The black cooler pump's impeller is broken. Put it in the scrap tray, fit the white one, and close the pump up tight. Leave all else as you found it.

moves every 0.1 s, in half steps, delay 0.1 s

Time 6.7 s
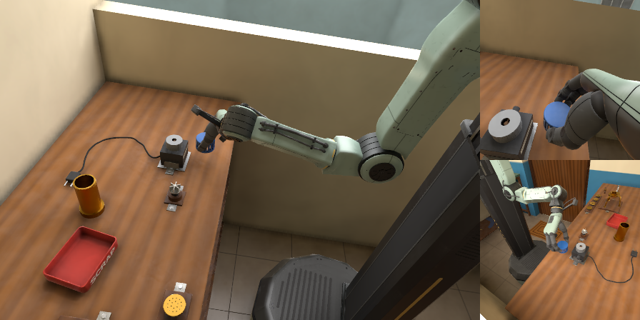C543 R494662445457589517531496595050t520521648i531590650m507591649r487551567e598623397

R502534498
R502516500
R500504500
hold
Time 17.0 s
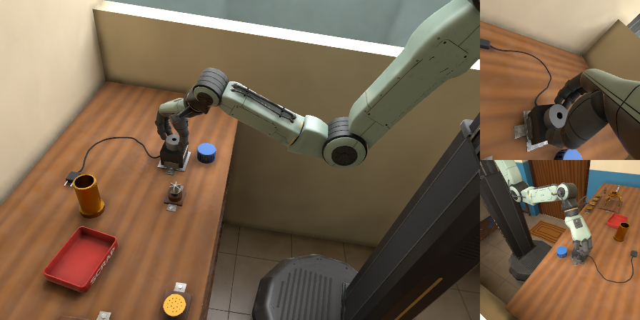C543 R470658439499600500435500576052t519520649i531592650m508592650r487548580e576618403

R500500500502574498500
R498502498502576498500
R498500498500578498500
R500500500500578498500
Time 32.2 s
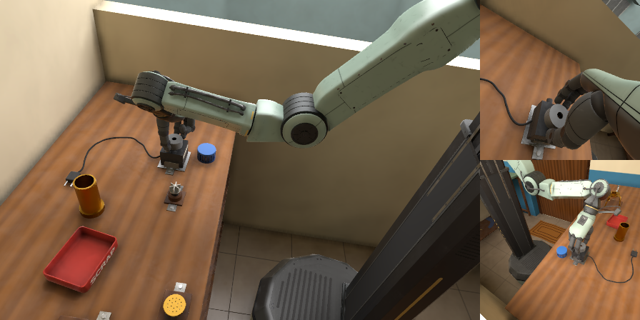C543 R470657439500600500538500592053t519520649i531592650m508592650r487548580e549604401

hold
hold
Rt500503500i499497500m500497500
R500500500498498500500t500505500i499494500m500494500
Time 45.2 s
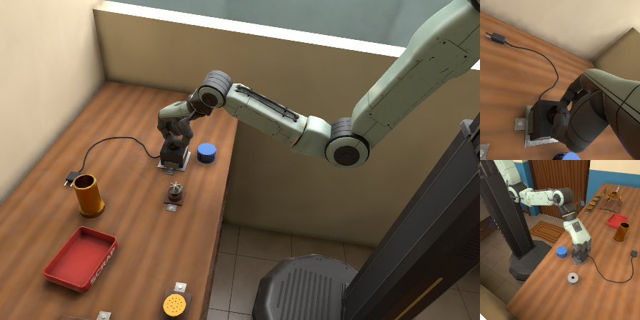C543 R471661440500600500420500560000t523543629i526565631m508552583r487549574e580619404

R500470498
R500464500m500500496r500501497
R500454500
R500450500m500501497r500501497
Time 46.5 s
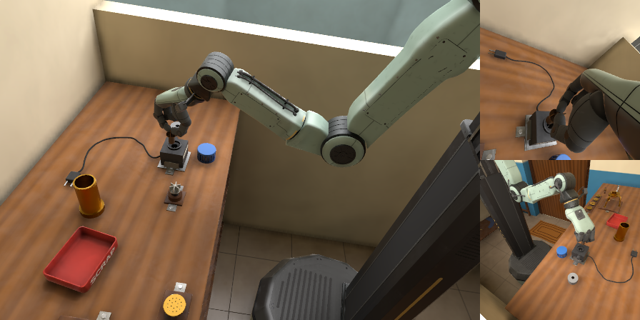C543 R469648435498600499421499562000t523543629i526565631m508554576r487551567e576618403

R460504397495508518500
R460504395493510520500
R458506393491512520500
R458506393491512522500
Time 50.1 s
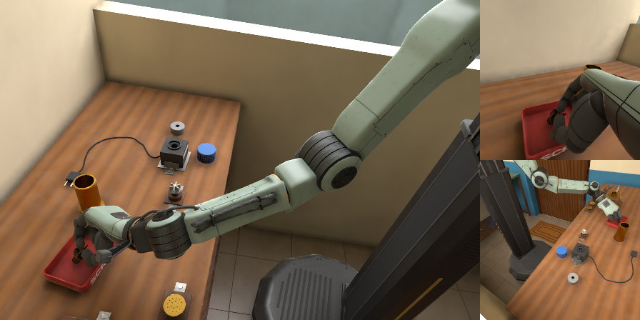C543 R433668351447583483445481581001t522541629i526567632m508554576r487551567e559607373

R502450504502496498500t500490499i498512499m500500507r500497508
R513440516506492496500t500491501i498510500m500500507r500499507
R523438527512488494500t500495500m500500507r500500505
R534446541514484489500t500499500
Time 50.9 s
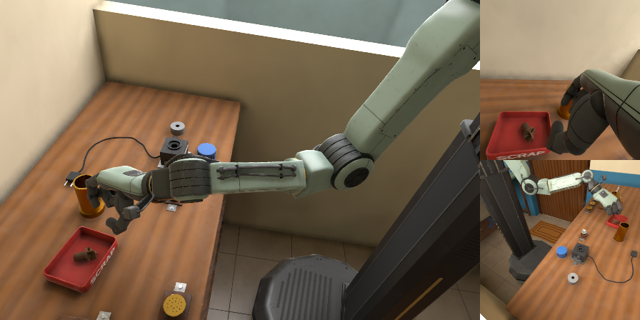C543 R445651365461591487427478565021t522529629i523584631m508553589r487548579e573616384

R561502576519466477500
R561504576517464477500
R563506580515464477500
R567506584515464475500
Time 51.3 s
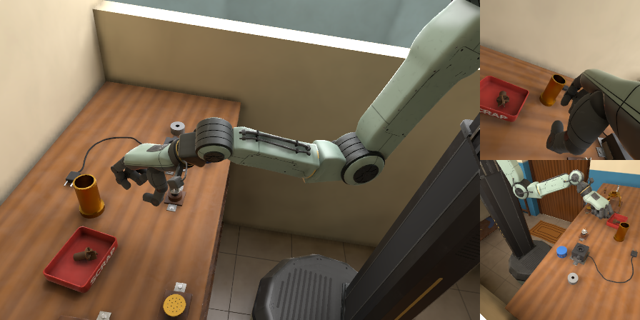C543 R459651382479598493410484540021t522529629i523584631m508553590r487549579e583620392

R565520580513466477500
R555544568509472480500
R538558549505480484500
R517558521502490492500
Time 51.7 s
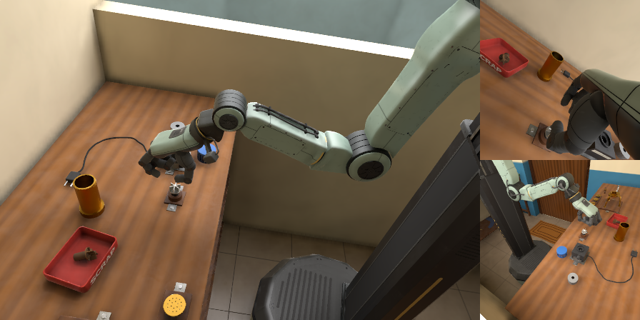C543 R474657399496600499401496515021t522529629i523584631m508553590r487549579e590622397

R504548506
R500534500502500498500
R500518500
R500506500
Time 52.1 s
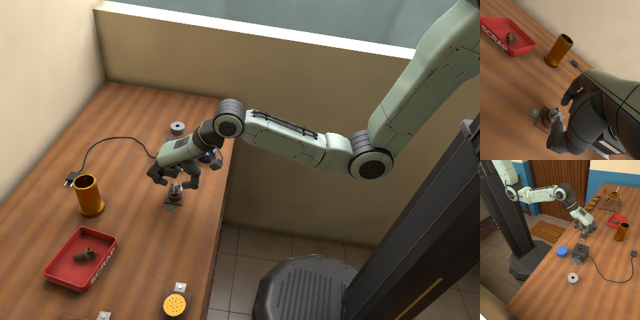C543 R476667402500600499401501510021t522529629i523584631m508553590r487549579e592622397

hold
hold
Rt500501500i500498500
Rt500504500i500495500
Ri500495500
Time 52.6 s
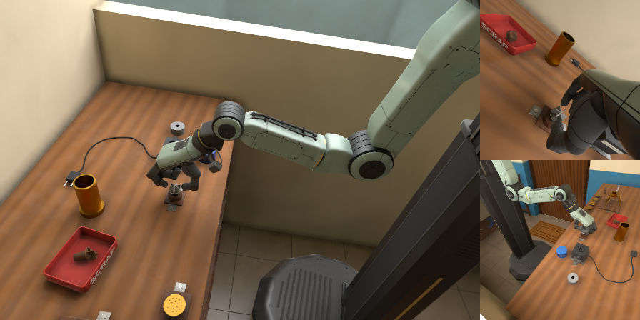C543 R476668402501600500401501510020t522529629i523583631m508553590r487549579e592622397

Rt500504500i501495500
Ri501495500
Rt500502500i501495500
Rt500502500i500495500
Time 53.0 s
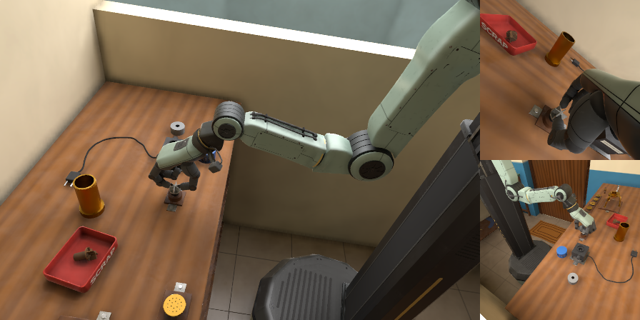C543 R476668402501600500401501510012t522534629i524576631m508553590r487549579e592622397

Rt500503500i500495500
Rt500503500i500498500
Rt500501499i500498499m500500499
Rt500503498i501495497m500500496r500500497
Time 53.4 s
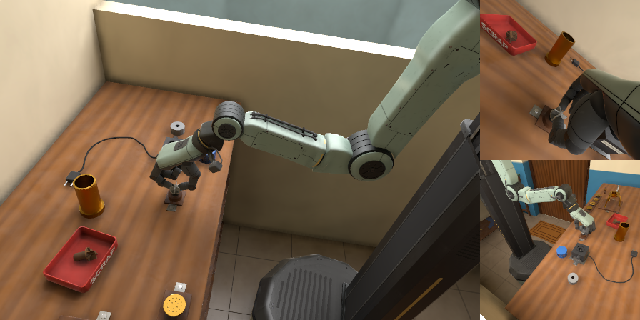C543 R476668402500600500401501511008t522536629i524573631m508553590r487549579e592622397

Rt501506497i502493496r500500496
Ri501494497m500500496
Rt501508497i501492497m500500496r500500497
R500498500m500500496r500500497
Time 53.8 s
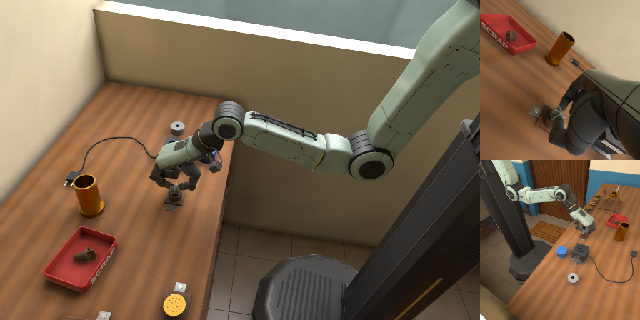C543 R476668402501600500401501510008t523536629i524573630m508553585r487549576e592622397

R500488500m500500496r500500497
R500476500m500500496r500501497
R500464502m500500496r500501497
R498452504500502500500
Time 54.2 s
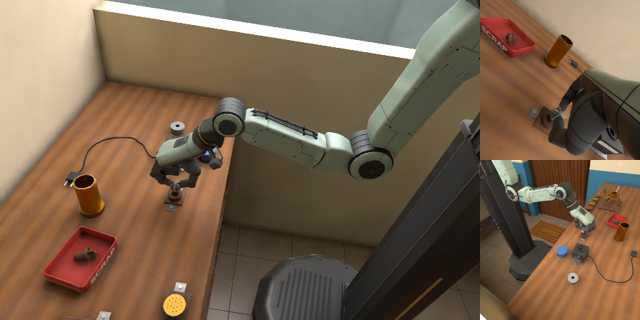C543 R476664402500600500401500511007t523536629i524572631m508553579r487549572e592622397

R497436518500508500500m500501497r500501497
R493428536500512500500
R490442560500514500500
R489462580500516498500r500501499
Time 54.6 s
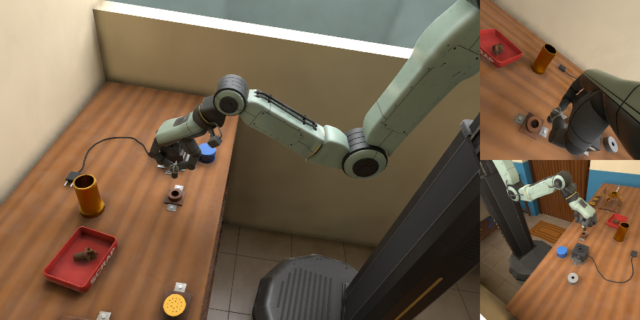C543 R475651407500600500401500517008t523536629i524572631m508554576r487550568e588621398

R487482589500516498500
R485496591500516500500
R485504591500516500500
R487508587502514500500
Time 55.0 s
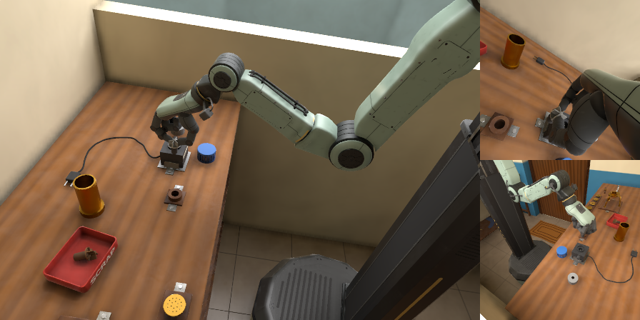C543 R473648427500600499404501529008t523536629i524572631m508554576r487551568e582620402

R490518566502510500500
R494524542502508500500
R497518520
hold
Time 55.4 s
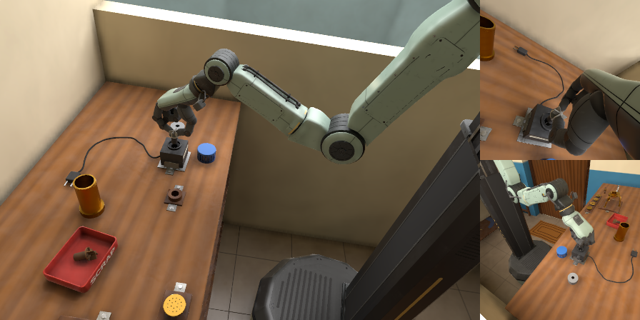C543 R471651440501600499407501536008t523536629i524572631m508554576r487551568e578618407

hold
hold
R500502500
R500506500498500500500
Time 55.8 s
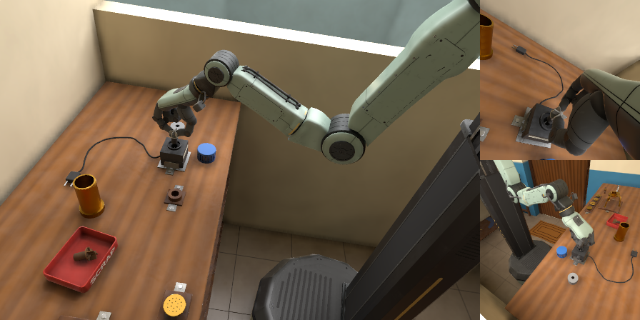C543 R471652440500600500407501536008t523536629i524572631m508554576r487551568e578618407

R498508500498500498500
R498508502498500498500
R498508500
R500508500
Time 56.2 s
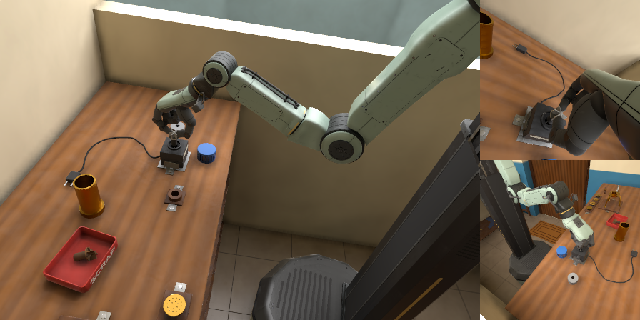C543 R470653440502600498407502536008t523536629i524572631m508554576r487551568e578618407

R500510500
R500510500
R500510500
R500510500
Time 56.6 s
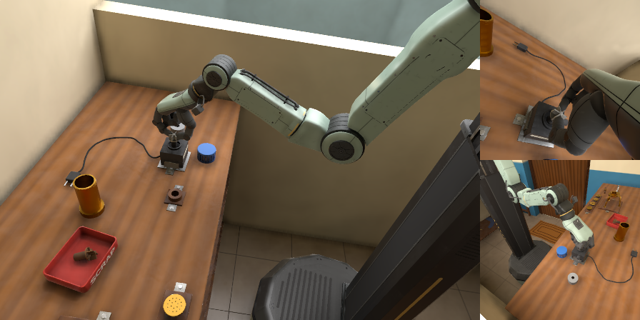C543 R470656440502600498407502536008t523536629i524572631m508554576r487551568e578618407

R500510500
R500510500
R500510500
R500512500
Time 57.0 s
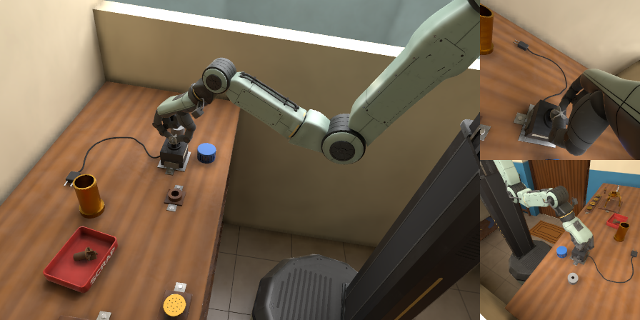C543 R470658440501600498407502536008t523536629i524572631m508554576r487551568e578618407

R500510500
R500510500
R500510500
R500510500
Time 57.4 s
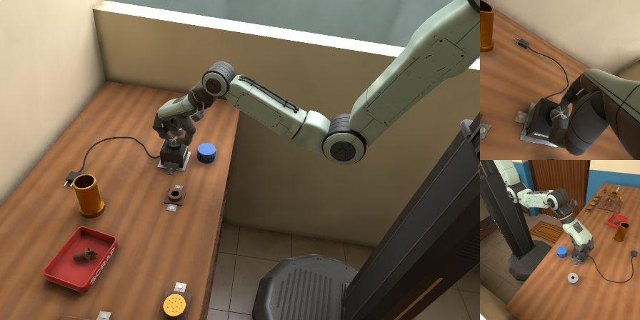C543 R470660440501600498407502536008t523536629i524572631m508554576r487551568e579618407

R500508500
hold
hold
hold
R500498500500498500500t500504498i501496498
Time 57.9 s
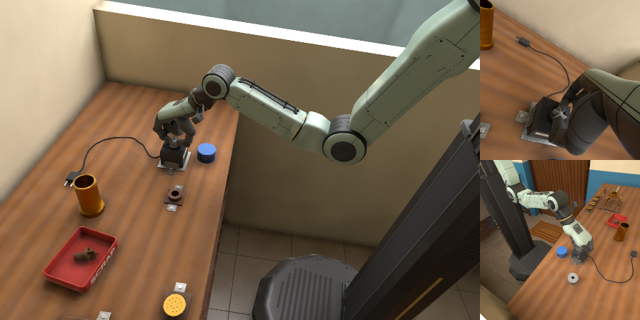C543 R470662440501600498407502536008t523536629i524572631m508554576r487551568e579618406

Rt500500499i500499500
R500498500500496500500t500499500i500501500
hold
R500500500500498500500t500499500i500501500
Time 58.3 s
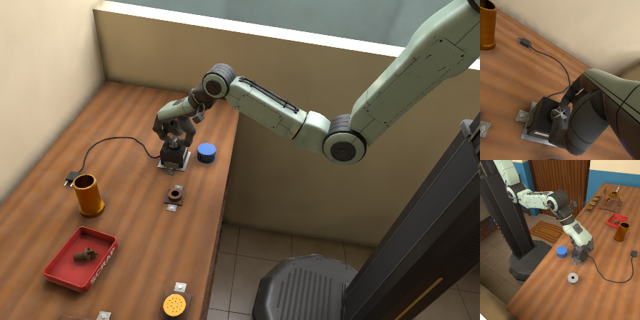C543 R470661440502600498406502534009t522535629i524573631m508554576r487551568e579618407

R500500500500496500500t500498500i500502500
Rt500494500i499506499m500500501r500500501
R500492502500498500500t500492501i499510499m500499506r500498506
R500464508t500494500m500498509r500499506
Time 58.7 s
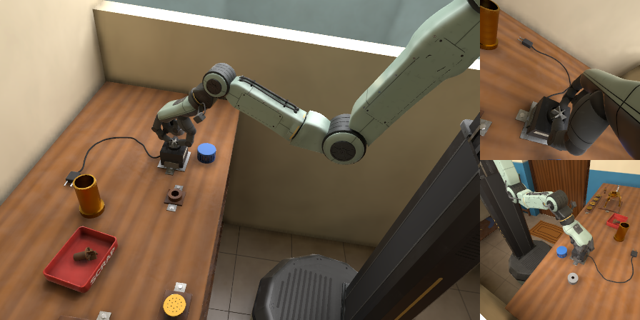C543 R470661440502600498405502532016t522531629i523577631m508554576r487551568e579618407

R499436518t500499500m500498509r500499507
R497434540t500501499m499500507r500499506
R496448558r500499505
R496472542m500501503r500499503
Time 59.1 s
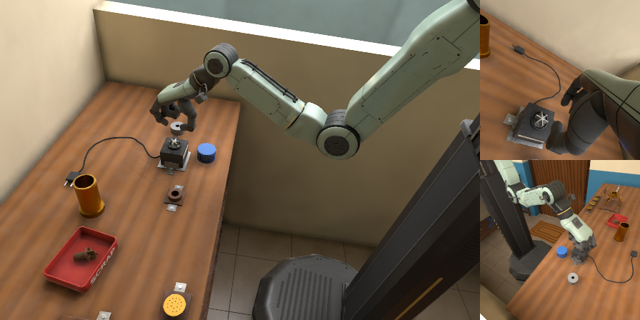C543 R470649447501600498405502531021t522528629i523584630m508552587r487549577e576617409

hold
R500500500500500498500
hold
hold
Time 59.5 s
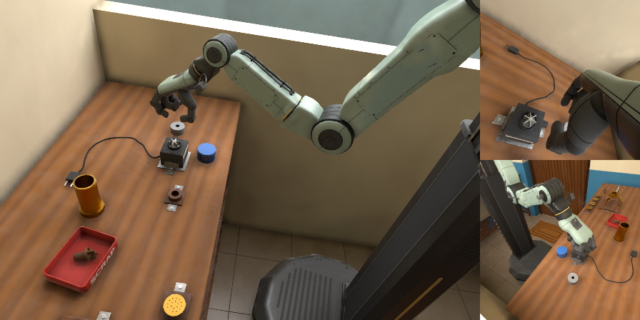C543 R470647450502600498405503531021t522528629i523584630m508553589r487548579e573616412

hold
Rt500498505i500504507m499500505
Rt500487515i501517517m498505526
Rt502472519i502532518m498531550
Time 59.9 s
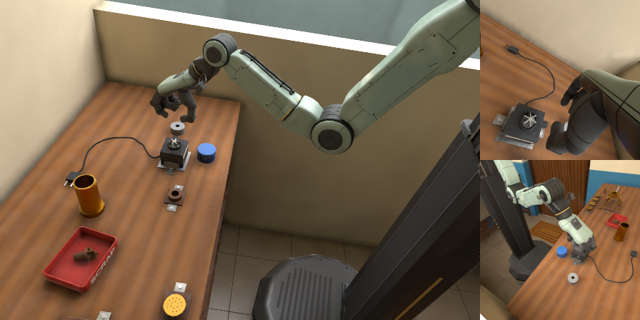C543 R470647450502600498405503531024t522527632i523587636m507552593r487548579e573615412

Rt499467513i504534509m501560551
Rt498474504i504519501m502563530
Rt497487500i506506500m501541509
Rt498494499i504502500m501519500
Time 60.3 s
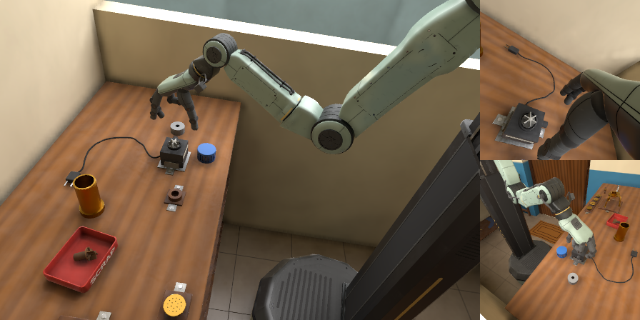C543 R470647450502600498405503531109t521490648i527623649m508614650r487548579e573615412

Ri503502500
hold
Rm500499500
R499506516500486500500t500503501i500497501m500495500
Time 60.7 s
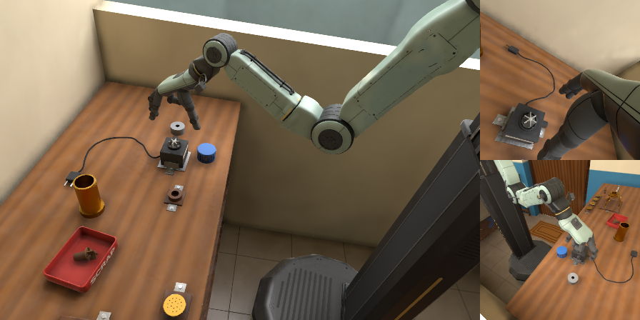C543 R470647450502600498405503531115t520487647i531625649m508626650r487548579e573615412

R498514542500468502500t500507501i500494500m500492500
R496516556500454502500t500510501i500491500m500490500
R496516556500444502500t500511500i500490499m500490500
R496516552500440502500t500510500i500491500m500490500
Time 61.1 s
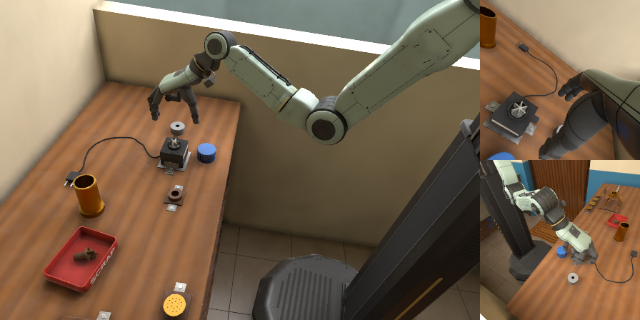C543 R469649459502600499400502505101t520496649i531615650m508616650r487548579e570613418

R498518550500440502500t499510500i500490500m500490500
R498520546500442502500t500511500i500490500m500489500
R497522538500450502500t500511500i500490500m500489500
R499526530500456502500t500501500i500499500m500499500
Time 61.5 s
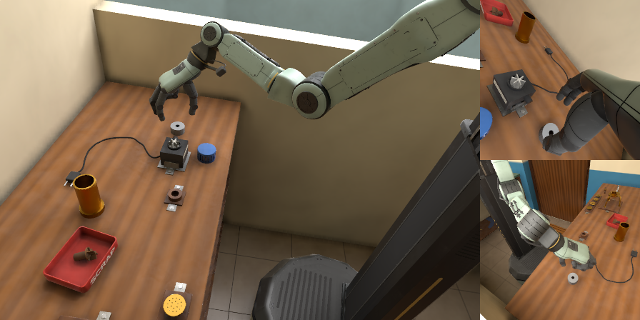C543 R468654470501600500408501460074t520509649i531603650m508602650r487548579e562605432

R499528526500460502500t500504500i500497500m500498500r500500499
R499528520500466502500t500501500m500498500r500500501
R498532512502472500500t500504500i500495500m500495500r500500501
R498534508502474500500t500501500i500499500m500499500
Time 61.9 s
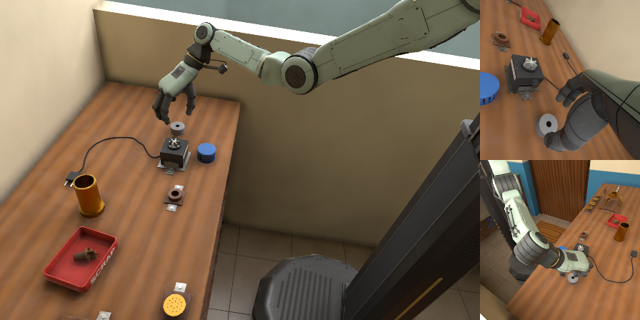C543 R468660475500600499423500436066t520513649i531599650m508598650r487548579e554594442

R500522504500484500500t500506500i500497500m500498500r500500499
R500506502500494500500t500501500i500499500r500500499
Rt500502500i500498500
Rr500500501
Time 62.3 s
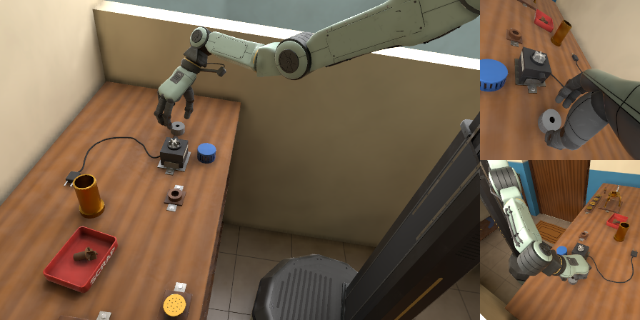C543 R468664475500600500430500428060t520517649i531596650m508596650r487548579e549587447

R500502498
R500516500
R500530500
R498534500
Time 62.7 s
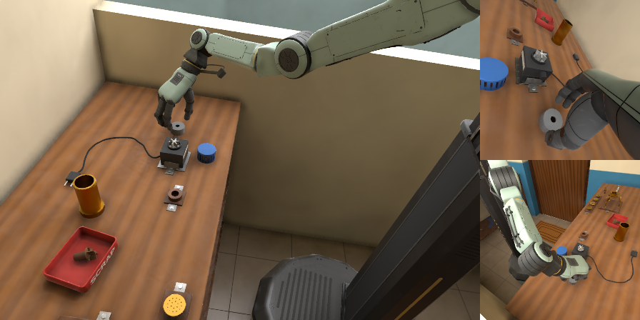C543 R468667475500600500430500428059t520517649i531595650m508596650r487548580e548586447

R498530500
R500518502
hold
R500502500
